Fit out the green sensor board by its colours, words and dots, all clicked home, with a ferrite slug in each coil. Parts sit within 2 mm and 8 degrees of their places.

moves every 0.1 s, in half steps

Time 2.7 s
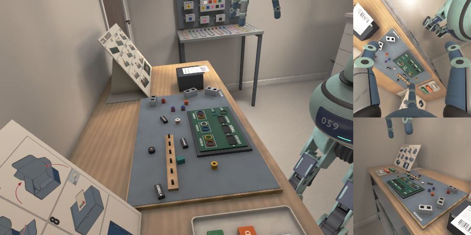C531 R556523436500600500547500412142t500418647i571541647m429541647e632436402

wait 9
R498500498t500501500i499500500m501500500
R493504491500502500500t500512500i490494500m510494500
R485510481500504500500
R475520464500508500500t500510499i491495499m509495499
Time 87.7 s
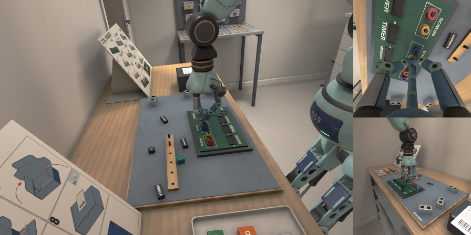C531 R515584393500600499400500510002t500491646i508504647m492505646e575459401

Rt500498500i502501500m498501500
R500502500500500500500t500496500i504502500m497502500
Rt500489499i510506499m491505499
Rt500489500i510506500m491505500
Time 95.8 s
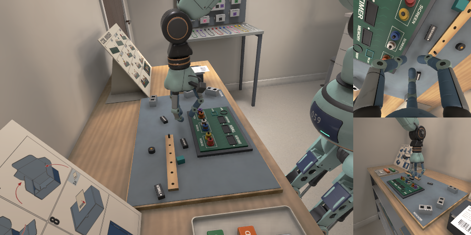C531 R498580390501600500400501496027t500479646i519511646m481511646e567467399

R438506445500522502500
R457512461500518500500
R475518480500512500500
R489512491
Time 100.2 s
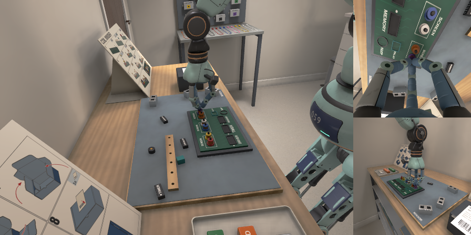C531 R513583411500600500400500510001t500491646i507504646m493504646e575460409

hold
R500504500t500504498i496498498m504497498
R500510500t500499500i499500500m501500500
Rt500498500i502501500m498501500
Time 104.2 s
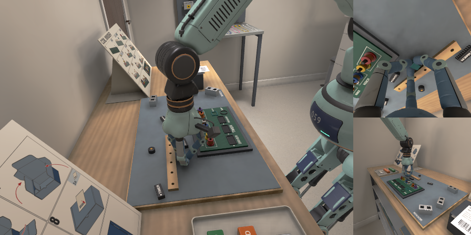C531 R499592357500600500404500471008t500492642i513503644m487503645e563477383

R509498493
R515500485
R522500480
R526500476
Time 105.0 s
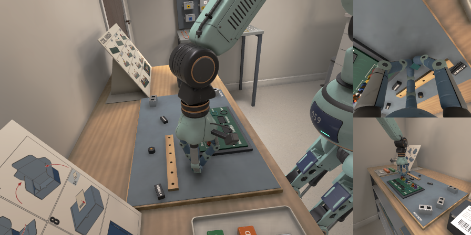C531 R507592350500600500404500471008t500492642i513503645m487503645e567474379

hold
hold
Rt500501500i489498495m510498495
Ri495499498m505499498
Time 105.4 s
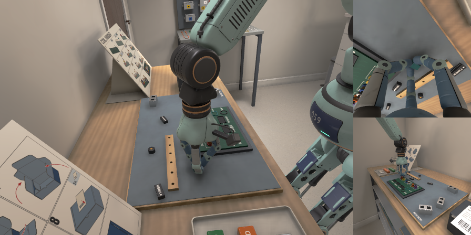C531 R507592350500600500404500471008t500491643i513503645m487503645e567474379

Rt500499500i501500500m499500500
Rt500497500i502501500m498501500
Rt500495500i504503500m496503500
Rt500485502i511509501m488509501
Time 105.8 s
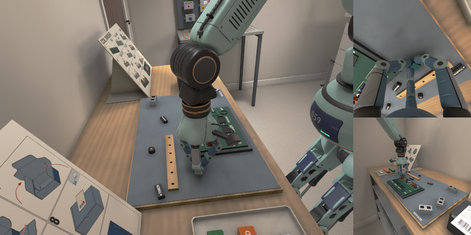C531 R507592350500600500404500471015t500487643i516505645m484504645e567474379

Rt500482503i513511501m487511501
Rt500484503i510509501m490510501
Rt500491502i505505501m495506501
Rt500495501
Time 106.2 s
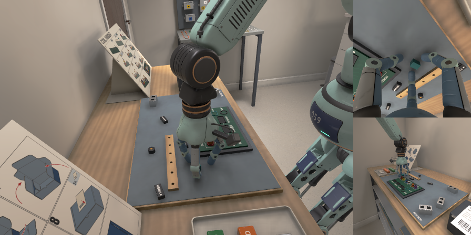C531 R507592350500600500404500471045t500470646i527515646m473515646e567474379

hold
Ri500501500
Ri500501500
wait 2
R500496500
R500492500
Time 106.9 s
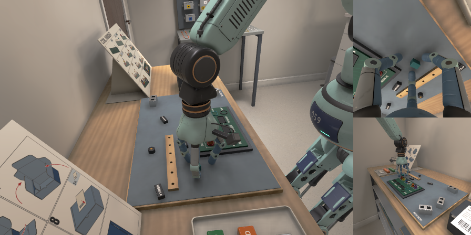C531 R507591350500600500404500471048t500468646i528516646m472516647e567473379

R500486500
R500480500
R500478500
R500480500
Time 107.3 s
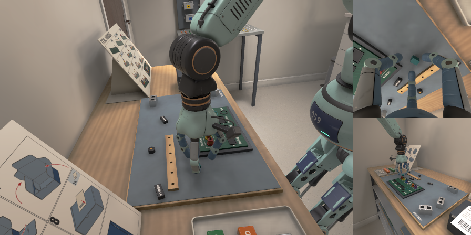C531 R507587350500600500404500471048t500468646i528516646m472516647e569471380

R496480498
R490474497
R488484497
R492500497
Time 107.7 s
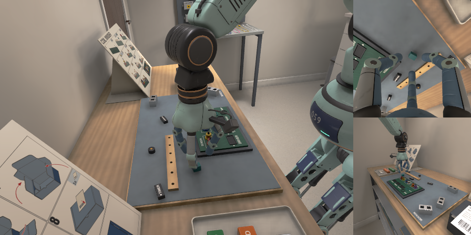C531 R505583349500600500404500471048t500468646i528516646m472516647e569470380

R494506498
hold
hold
R504516500500502500500t500502500i498499500m502499500
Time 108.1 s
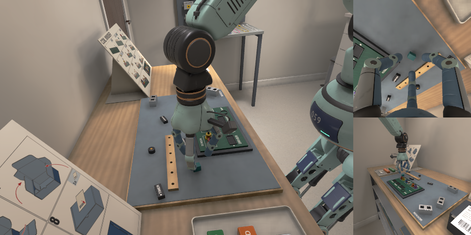C531 R505584349500600500404500471048t500468646i528516646m472516647e569471380

R504532500500504500500t500512500i490494500m511494500
R504536500500504500500
R502530500t500512500i490494500m511494500
R500518500500502500500t500511500i489494500m510494500
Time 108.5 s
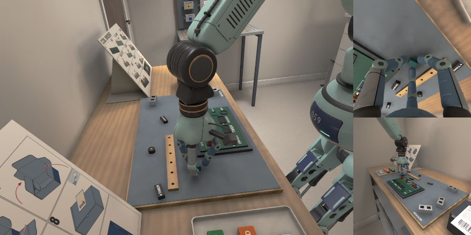C531 R506591349501600500404500473023t500481647i518510647m483509647e567474379

R500508500t500504499i495497498m505497498
Rt500504500i496498500m504498500
R500502500t500504498i494497497m506497497
Rt500511495i487492493m514493493
Rt500516492i480488488m521489487
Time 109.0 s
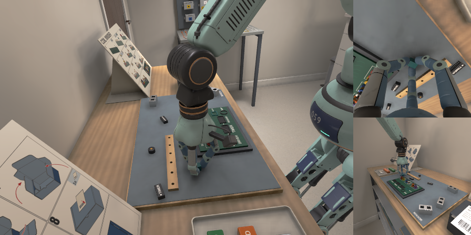C531 R506592349500600500403500474013t500486646i514508646m487507646e566475379

R500498500t500515492i480489487m521489487
R500484502m520489487
R502468506500498500500
R508454527500490500500
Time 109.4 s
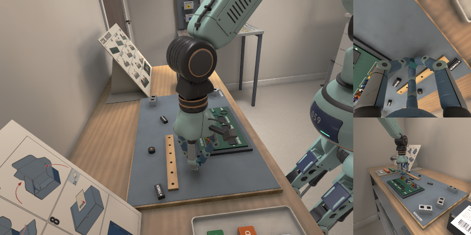C531 R506587350500600500404500472012t500487646i513507646m488507646e568473380

R518450552500478500500
R524462574500462500500
R527478588502448500500
R529488595502440498500
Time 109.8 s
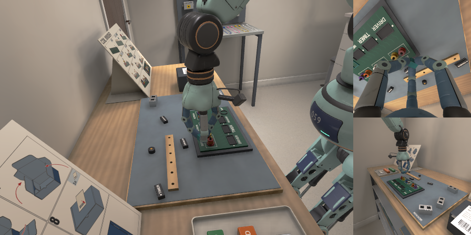C531 R511580367500600500417500444012t500487646i513507646m488507646e574463388

R531494597500436498500
R530498599500432500500
R531498595502434500500
R531500597502434500500
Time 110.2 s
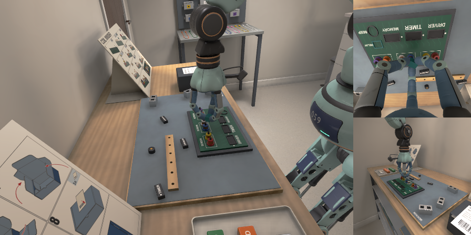C531 R518579388500600499455499411012t500487646i513507646m488507646e579456398

R529504595502434500500
R529508593502436498500
R526514582502442498500
R518522554502456500500
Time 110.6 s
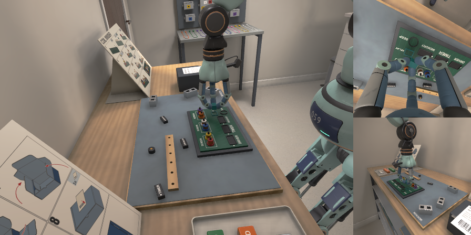C531 R524581405501600499494499400012t500487646i513507646m488507646e582454406

R508524527502470500500
R503516508
R500506502500496500500
hold
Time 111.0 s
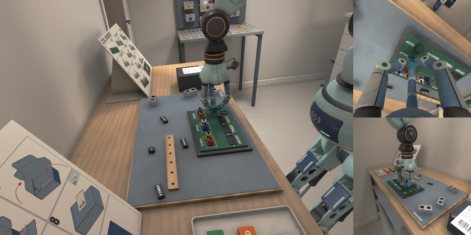C531 R525584409500600500508500400012t500487646i513507646m488507646e580455408

hold
R498508498
R498516498
R498518500
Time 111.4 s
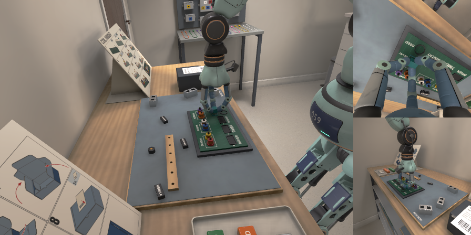C531 R525587409501600500508500400012t500487646i513507646m488507646e579456408

R498512500i480491488m520490487
R500506500
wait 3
Rt500507497i490495495m511495495
Rt500499500i499500500m501500500
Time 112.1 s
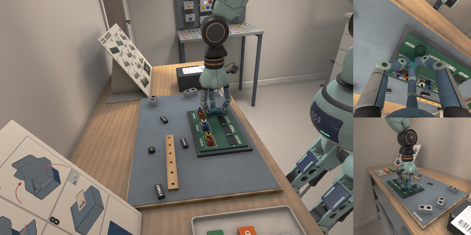C531 R525588409500600500508500400012t500487646i513508646m488507646e578457408

Rt500498500i502501500m498501500
Rt500496500i503502500m497502500
Rt500496499i503502499m497502499
Rt500497500
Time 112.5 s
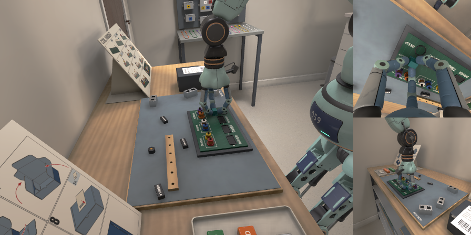C531 R525588409500600500508500400020t500483646i516509646m485508646e578457408

Rt500498500i502501500m497502500
Rt500498501
R500494500t500498501
R500484500t500498501
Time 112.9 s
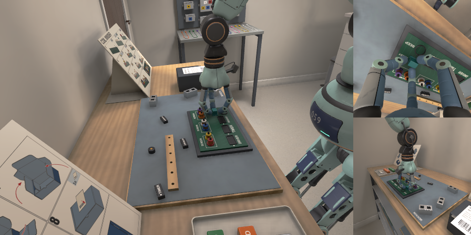C531 R525587409500600500508500400025t500480646i518510646m482510646e578456408

R500478496500502500500
R501480488t500499500
R502488480
R502498472
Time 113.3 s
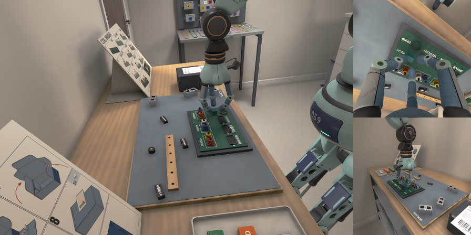C531 R525584406500600500507500400026t500479647i518510646m482510646e581454407

R502508476
R501518490
R500524500
R500532500
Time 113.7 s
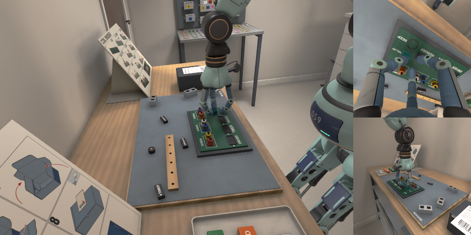C531 R525585404500600501507501400024t500481644i518510646m482510646e580455405

R500534498t500497502
R500534494t500496504
R501524492t500494505
R501506492t500493506
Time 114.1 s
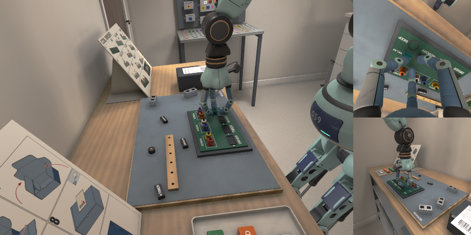C531 R525585404500600502507502400024t500482644i518510646m482510646e579455405

R501494492t500493506
R500484494t500494505
R500482498
Rt500501499
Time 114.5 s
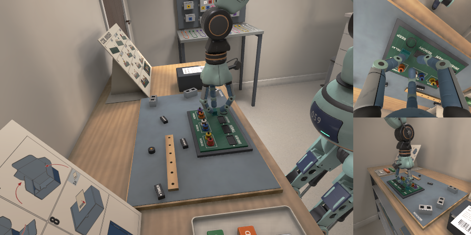C531 R525582403500600500507500400028t500475650i518510646m482510646e582454405

Rt500503497
Rt500503497
hold
R494496496t500490499i510506500m490506500
R485490489i510506501
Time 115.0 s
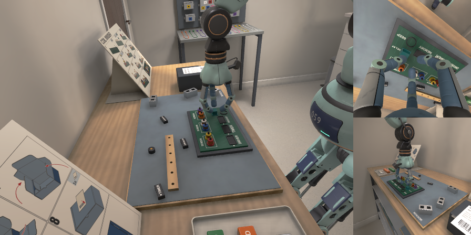C531 R525582403500600500507500400030t500476647i519511646m480511646e582454405

R468488475
R443490459t500497500
R426496448i502501500
R416498441
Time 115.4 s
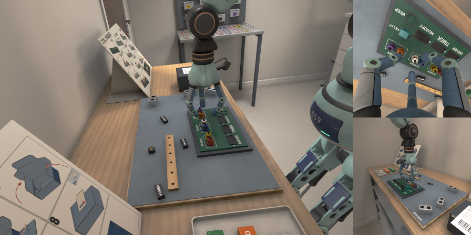C531 R516580396501600500507500400048t500468646i527516647m472516646e576458402

R414500441
R414500441
R414502439
R414502439
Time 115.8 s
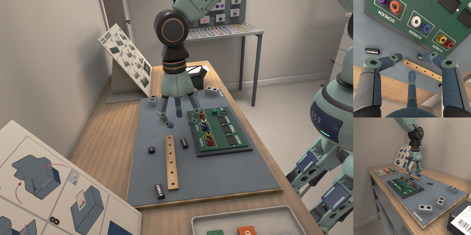C531 R494580382501600500507500400049t500468646i528516647m472516646e565470395

R416506441
R420508446
R437512457
R460518473
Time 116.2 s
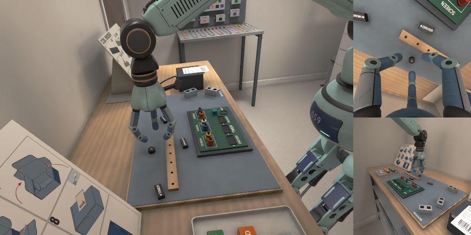C531 R478582370501600500507500400049t500468646i528516647m472516646e555487389

R479518486
hold
hold
hold
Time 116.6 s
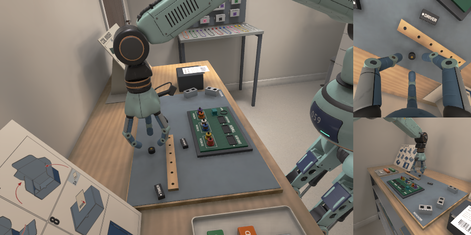C531 R475584368501600500507500400049t500468646i528516647m472516646e554491388

R500518500t500511500i490494500m510494500
R498536500
R498540500t500512500i489494500m510494500
R500530500t500511500i489494500m511494500
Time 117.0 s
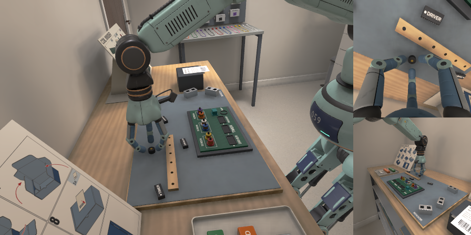C531 R475590368501600500507500400028t500479646i519511647m481511647e552494388

R502522500t500503499i496497498m504498498
R500512500t500503500i496498500m504498500
Rt500502499i496498498m503498498
Rt500507497i491495496m509495496
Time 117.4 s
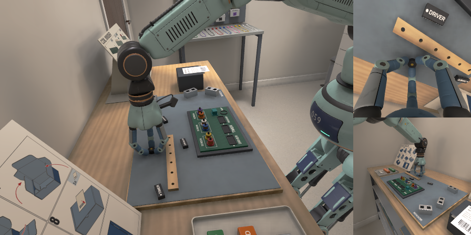C531 R475593368500600500507500400016t500484646i514508646m486508646e552495388

Rt500510495i486492492m514493492
Rm514493493
R500498502m513493493
R500486502t500509496
R504470502500498500500
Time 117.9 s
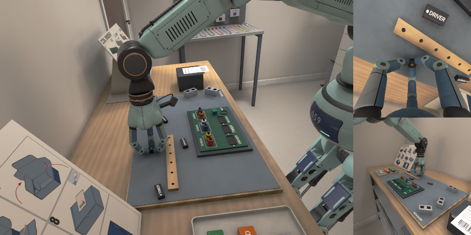C531 R475592369501600500507500400015t500485645i513507646m486507646e552495388

R521456514
R540450529500496500500
R561460543500492500500
R572476552500488500500
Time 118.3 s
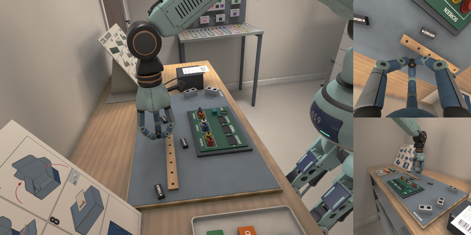C531 R481583373500600500510500400015t500485646i513507646m486508646e559480392

R578486556502486498500
R578492554502486498500
R580494556500486498500
R580496556500486498500
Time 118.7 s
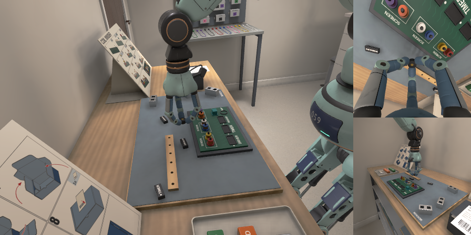C531 R501580387500600500521500402015t500485646i513507646m486507646e569465398

R578500554500486500500
R578500556500486500500
R578502556502486498500
R580504556502486498500
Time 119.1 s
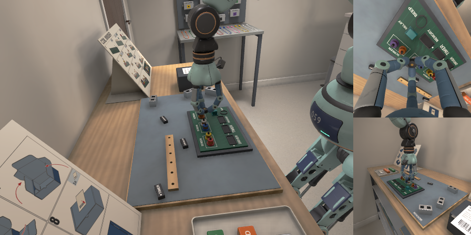C531 R518580399500600500532500405015t500485646i513507646m486507646e579456403

R574508552500486498500
R565514545500488498500
R544522531500492498500
R521524516500494498500
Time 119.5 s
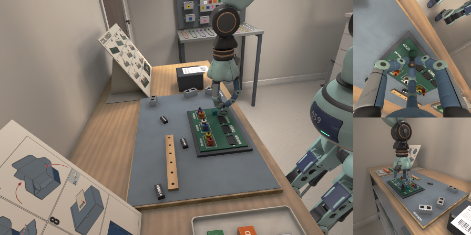C531 R532583408500600499540499408015t500485646i513507646m486507646e585451407

R508516507
R500504500502500500500
hold
hold
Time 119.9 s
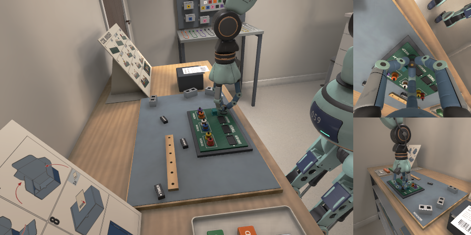C531 R533585409500600500541500409015t500485646i513507646m486507646e584452407

R500510500
R500518500
R500518500
R500512500
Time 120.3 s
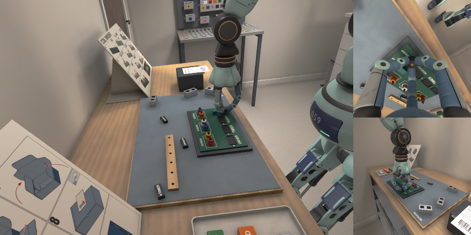C531 R533588409501600500541500409015t500485646i513507646m486507646e582454407

R500506500
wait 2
Rt500507497i490495495m510495495
Rt500502499i496498499m503498499
Rt500499500i501501500m499501500
Rt500497500i503502500m497502500
Rt500497500
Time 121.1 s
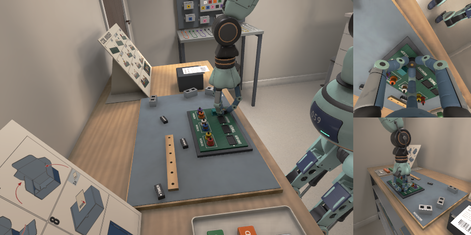C531 R533588409500600500541500409017t500483646i514508646m485508646e582454408

hold
Rt500498500i502501500m499501500
Rt500498500i502501500m498501500
R500498500t500498501m498501501
R500490500i502501501
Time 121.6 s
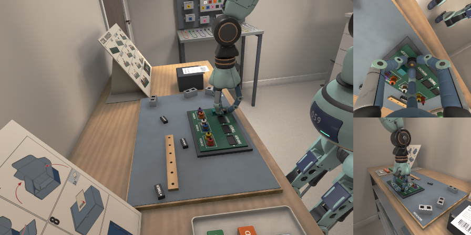C531 R533588409501600500541500409025t500479646i518510646m482510646e582454408

R500482498
R503482492
R507486487
R510492481
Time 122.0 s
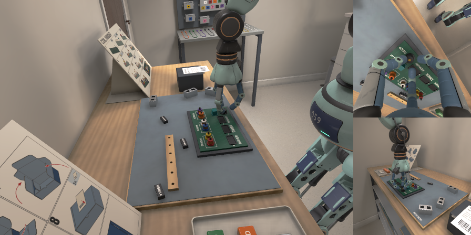C531 R534585407500600500541500409027t500479647i519510647m481511647e584452407

R510500477498500500500
R507514485
R502522496
R500528500t500499500
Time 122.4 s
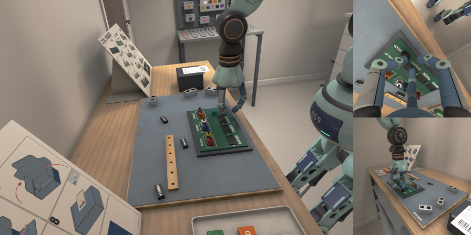C531 R535586404500600500541500409026t500480646i519510647m481511647e584452406

R500534498
R502534496t500496503
R502530494t500494505
R503514492t500492506
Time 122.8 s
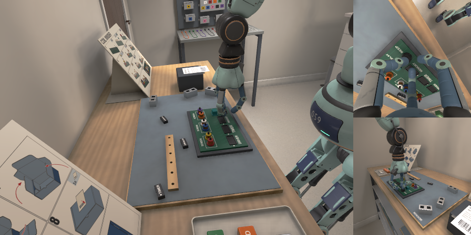C531 R535587405499600501541502409024t500483642i519510647m481511647e584452405

R505498492t500491507
R502488494t500492506
R502482496t500493504
R500486500t500499500
